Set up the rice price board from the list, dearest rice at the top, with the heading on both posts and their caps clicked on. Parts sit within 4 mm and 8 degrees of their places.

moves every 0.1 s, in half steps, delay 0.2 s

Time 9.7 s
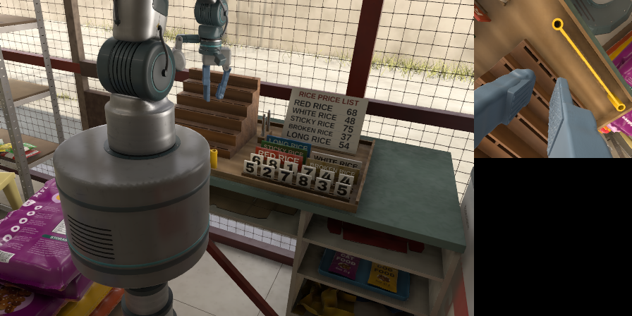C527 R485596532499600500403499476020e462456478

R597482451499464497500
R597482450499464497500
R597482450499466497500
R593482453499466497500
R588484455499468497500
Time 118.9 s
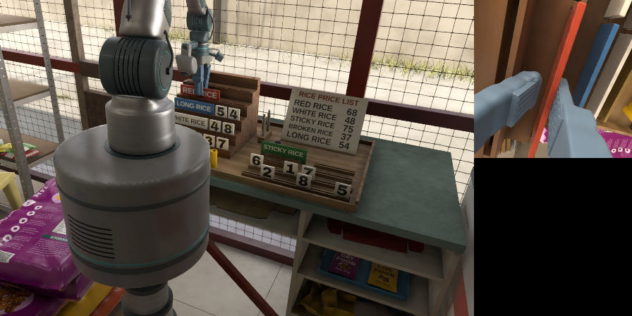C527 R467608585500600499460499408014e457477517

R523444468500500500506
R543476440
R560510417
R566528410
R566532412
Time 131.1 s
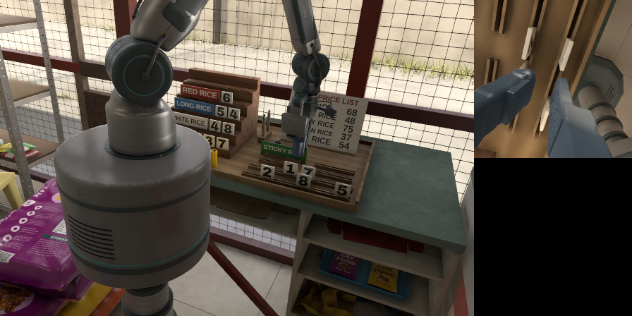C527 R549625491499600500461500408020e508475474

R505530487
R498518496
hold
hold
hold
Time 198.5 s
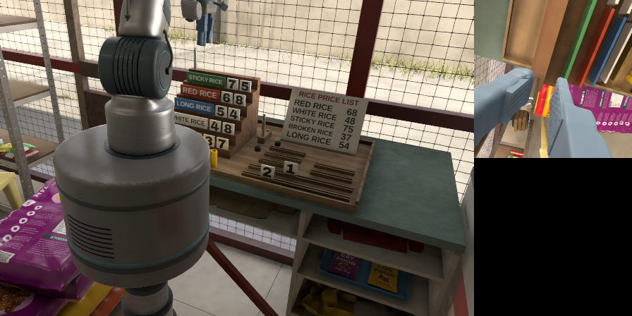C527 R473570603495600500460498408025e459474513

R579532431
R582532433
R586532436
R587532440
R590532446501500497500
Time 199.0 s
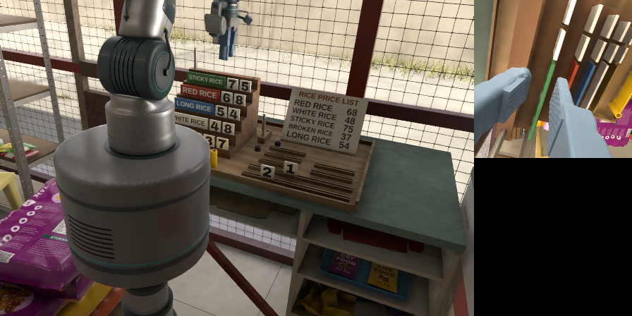C527 R494579585495600501460499408025e468470505

R590534452
R590540456
R584554461
R573568468
R552582475
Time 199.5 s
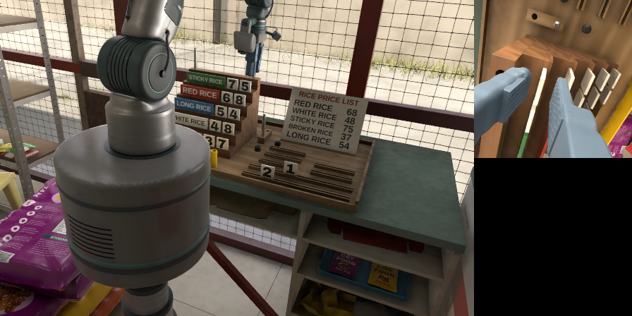C527 R517590573496600502461500408025e479473504

R536586482
R518578490
R508564494
R501544497
R498526496
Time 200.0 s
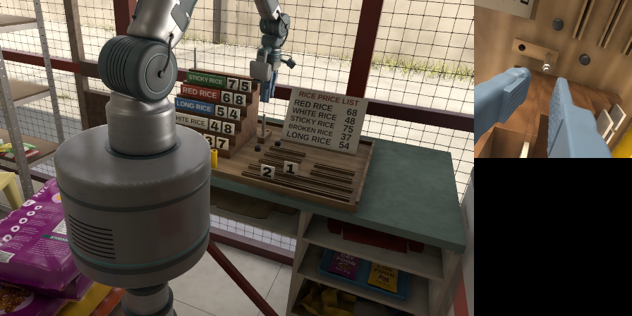C527 R527611570496600501461500408025e489482510

R497510499
hold
hold
R497498499
hold
hold
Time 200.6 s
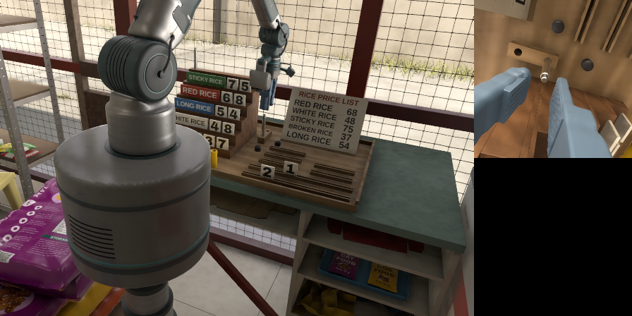C527 R527615569496600501461500408025e490484511

R496498500
hold
R496498500
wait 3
R497506499
R497518499
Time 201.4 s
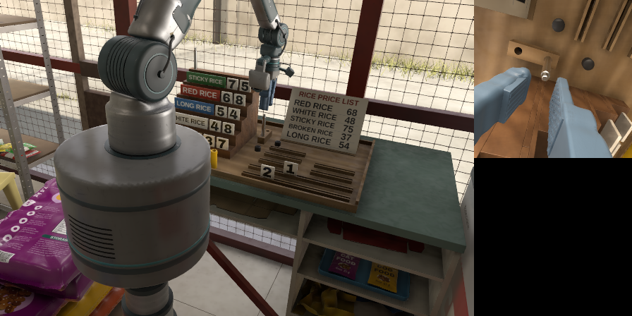C527 R526615570496600501461500408025e490484512

R498532501
R499540503
R499540503
R501536502
R500526500
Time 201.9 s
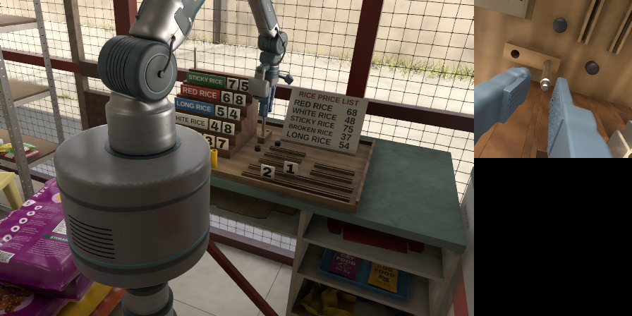C527 R526624570496600501461500408025e492489515

R500518500
hold
hold
R497498499
R497498499502500499482
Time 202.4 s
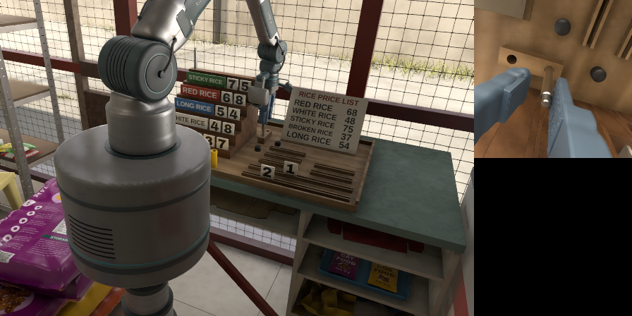C527 R527628571496600501461500408025e493492517

hold
hold
hold
hold
hold
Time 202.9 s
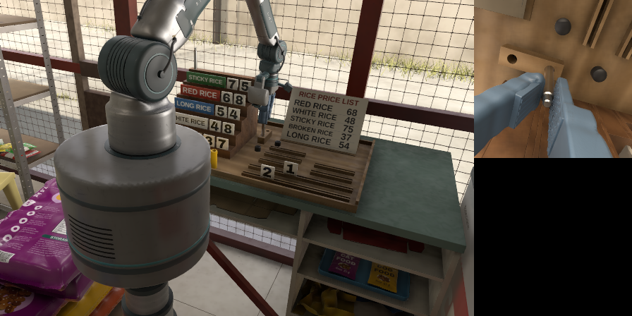C527 R526629571496600502461500408011e493492517

R499490498
R499478498
R497458499
R497436499
R497414499
R499398498
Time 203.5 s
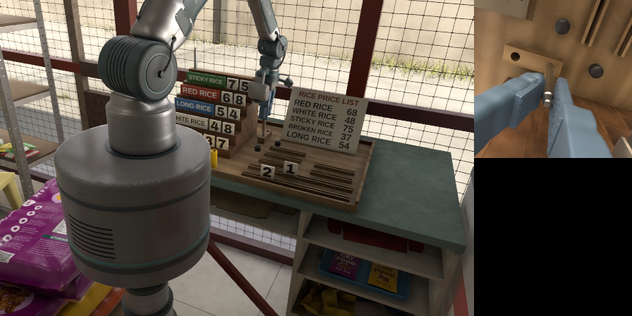C527 R527621571496600502461501408011e491487514

R497388499
R497386499
R495388502
R492388508498500501500
R486392519
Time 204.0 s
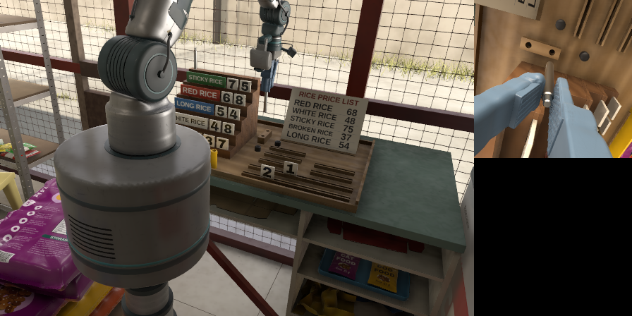C527 R526593571497600503461501408011e484475504

R479398533
R471412550
R463432564498500501500
R461462565
R465494555
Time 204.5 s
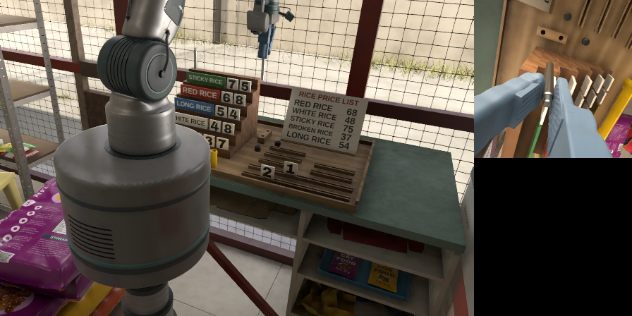C527 R521569581497600501460500408011e478472503

R476514535501498502500
R489522516
R498516501
R500506496
R498500496
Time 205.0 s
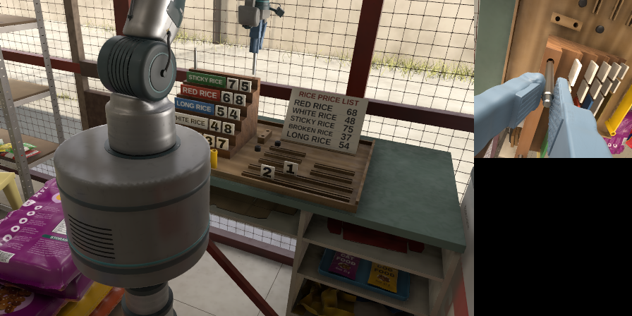C527 R516571590496600500461499408011e477476509

hold
hold
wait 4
R499500498
R499502498
R498506496
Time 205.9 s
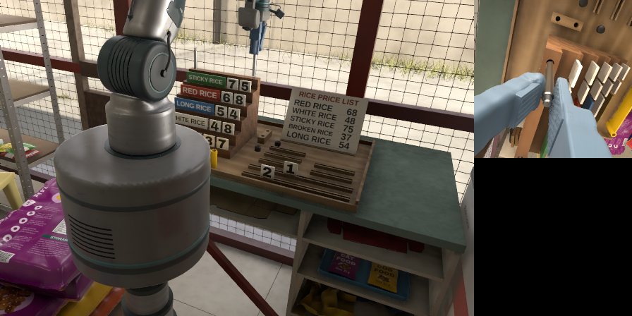C527 R516572590496600501461499408011e477476509

R498508496
R499508498
R499506498
R499506498
R499508498
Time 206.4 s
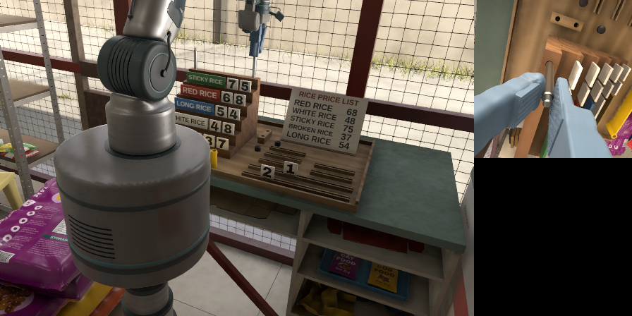C527 R516574590496600500461499408011e478476509

R499508498
R499508498
R498506496
R498508496
R499508498499502498500
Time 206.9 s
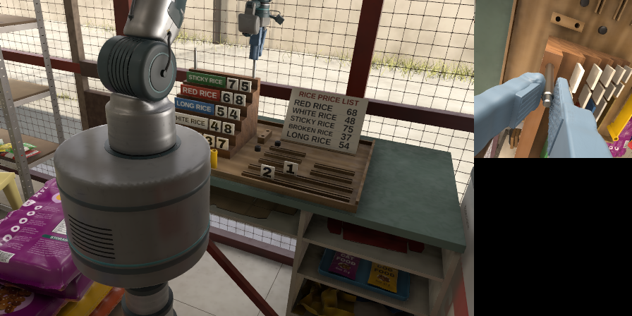C527 R516577590496600500461499408011e478477510

R497508499
R497508499
R498508496
R499508498
R499506498
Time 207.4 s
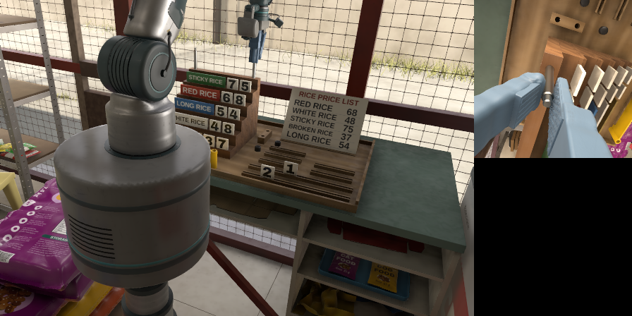C527 R516580590496600500460499408011e478478511

hold
R499500498
hold
hold
hold
hold
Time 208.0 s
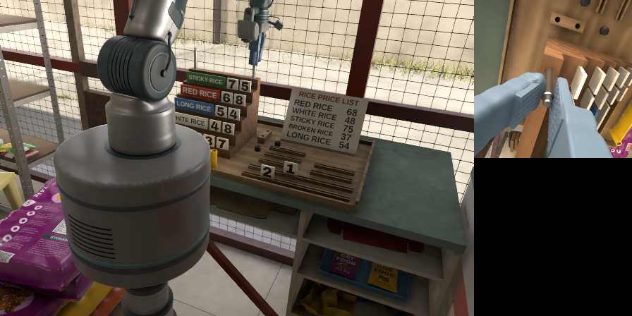C527 R516581590496600500460499408011e479478511

hold
R501498497
hold
hold
hold
R499498498500500500511
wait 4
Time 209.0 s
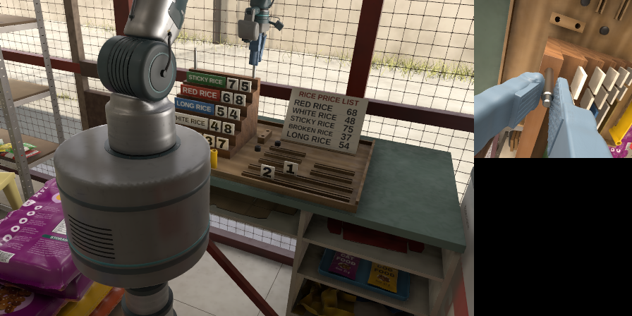C527 R516581590496600500460498408022e479478511

hold
R498490496
R498480495
R498460495
R497440497
R484444483
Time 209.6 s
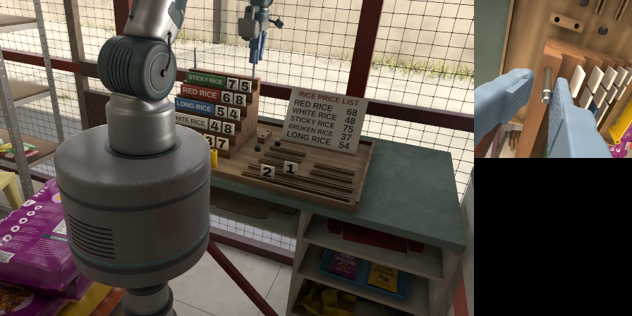C527 R516577589496600500460498408022e478477510

R459476457
R440512439
R434538433499500498500
R434552435
R436556434
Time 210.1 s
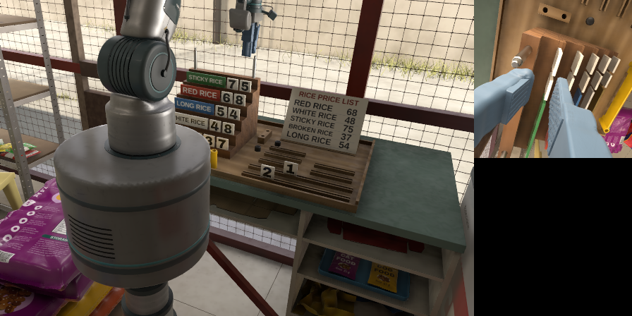C527 R506575579497600500460499408022e471468501

R436554434
R436554434500498500500
R436554434499498498500
R436554434
R435554434
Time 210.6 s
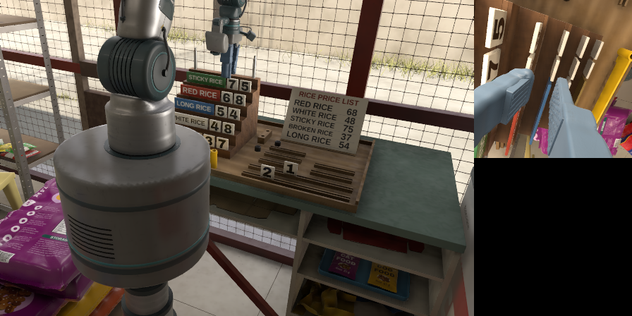C527 R489590562498600500461500408022e464463494

R437554434500500500500
R437554434
R437554434
R438556435500500500500
R438558435499500498500
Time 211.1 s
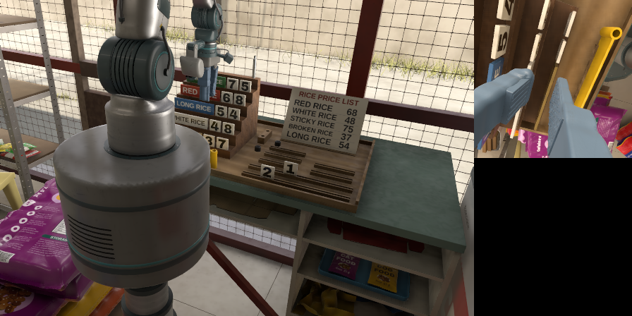C527 R472605545499600500461500408022e459461493

R442560440
R449564448
R463564459
R477560473
R489548485
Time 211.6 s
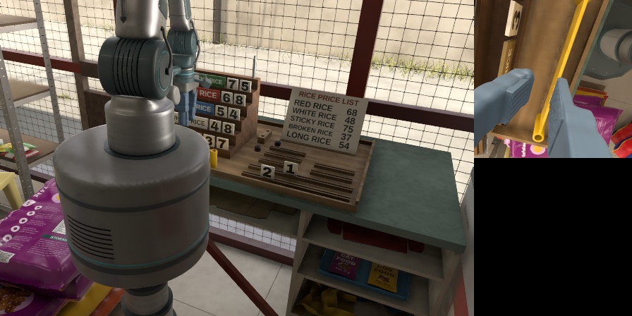C527 R459622531500600500461500408022e455466503

R495532493500500500500
R498518496
hold
hold
hold
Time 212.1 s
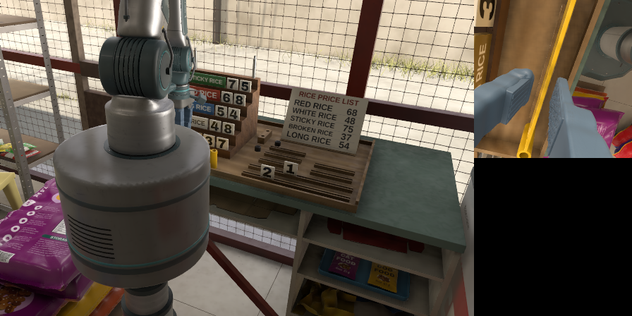C527 R457630529500600500461500408022e455472511

hold
R500508500
R501522502
R501536502
R502540504500502500500
R501534502
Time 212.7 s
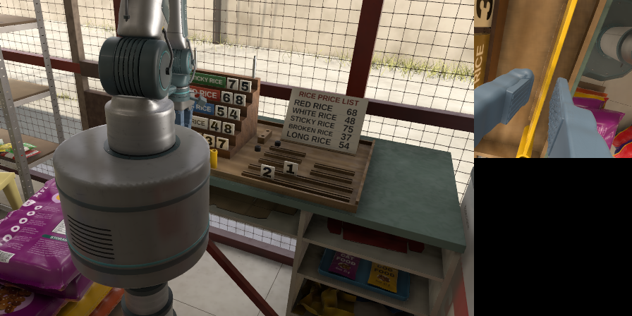C527 R457633530500600500461500408022e456476516

R500522500
R502510499
hold
hold
R499496498500500500478
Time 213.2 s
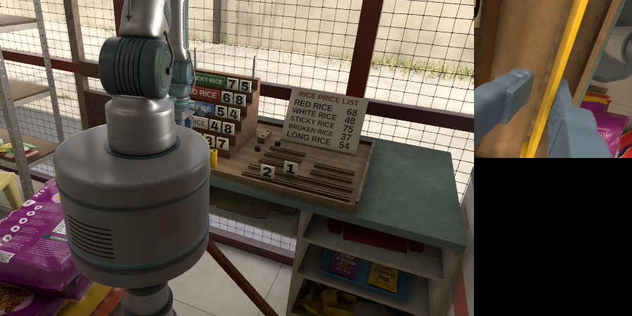C527 R457640530500600500460500408022e457481521

hold
hold
hold
hold
R502486499
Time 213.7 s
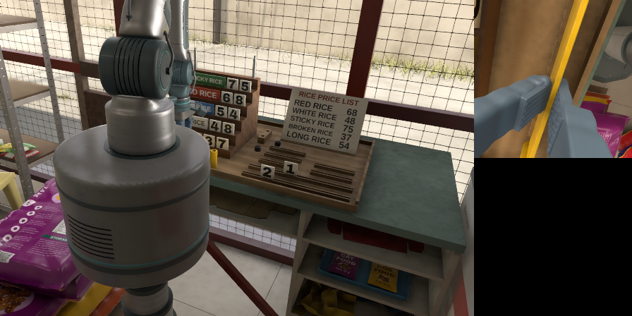C527 R457640530500600500460500408004e456481521

R502472499
R502450505
R507434516
R517422534
R525420552
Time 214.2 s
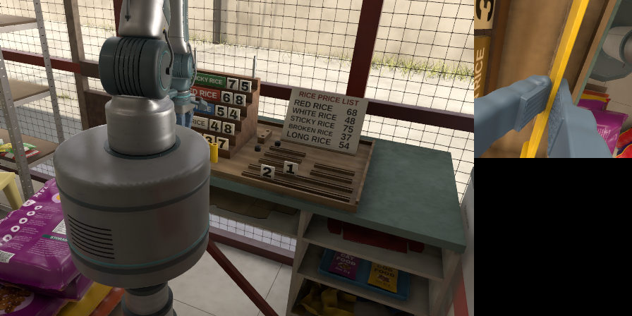C527 R458631532500600500461500408004e456473513

R530420563
R531424567
R530424570
R531424570
R530424570
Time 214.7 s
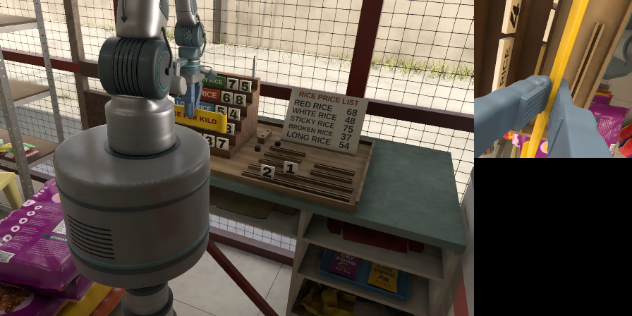C527 R465611548500600499460499408004e456465500

R532426569501500502500
R532424569
R532424569
R530424568
R530426568
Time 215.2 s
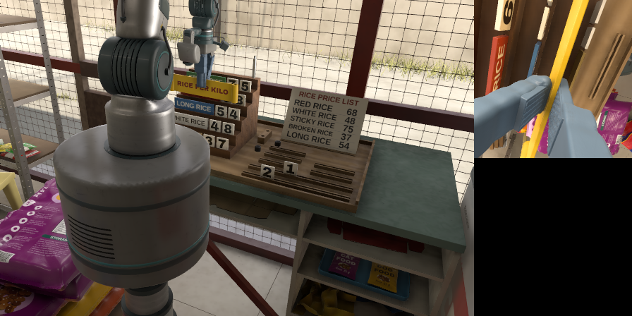C527 R474591567499600499460499408004e458464498

R530426570
R532424569
R532424569
R531424567
R531430565
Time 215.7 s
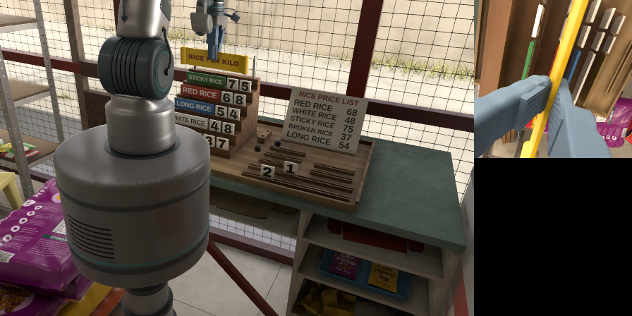C527 R482572586499600499460499408004e461467502

R529438562
R523464553
R518492542
R510512522
R504516505
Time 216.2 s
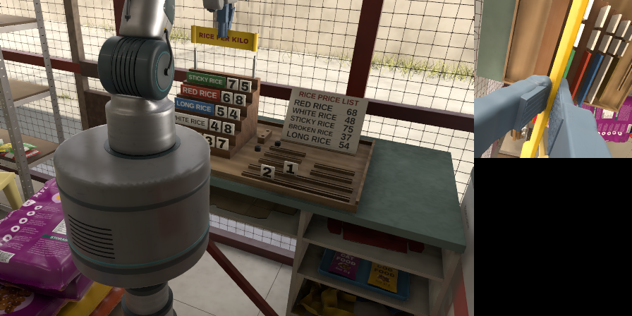C527 R488561601499600499460499408004e464474512

R500510496
hold
R499498498
hold
hold
hold
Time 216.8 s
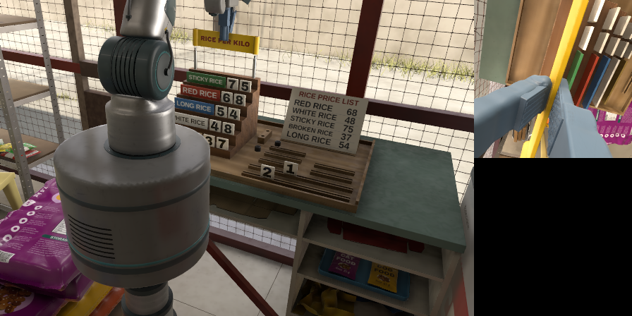C527 R489563602499600499460499408004e465475513

R500498496
R500504496
R500508496499500498500
R498508496
R498508496
R498510496
R501510497
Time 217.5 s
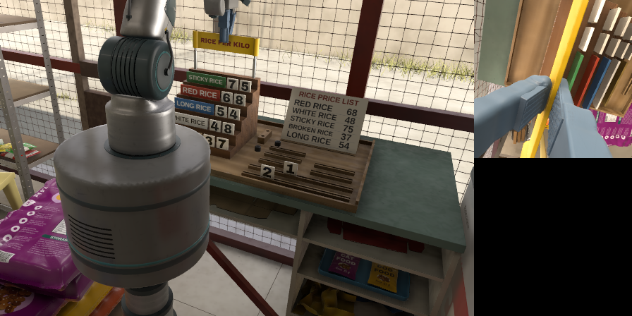C527 R489565602500600499460499408004e465475514

R499508498
R499508498
R498508496
R501508497
R501508497
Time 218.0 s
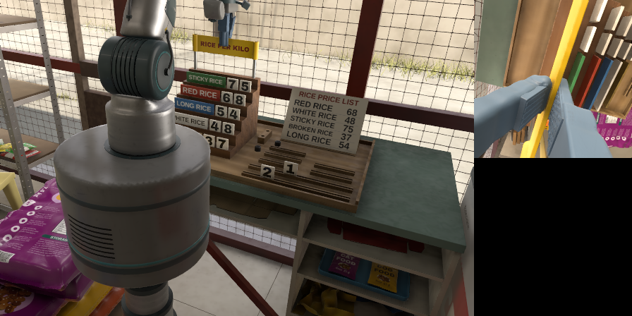C527 R489569602500600499460499408004e465476514

R501508497
R498508496
R498508496
R501508497
R501508497
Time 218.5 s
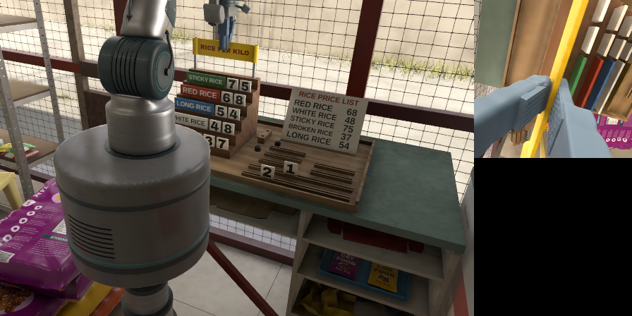C527 R489572602500600499460499408004e465477515

R501508497
R499508498
R499508498
R499508498
R500508496
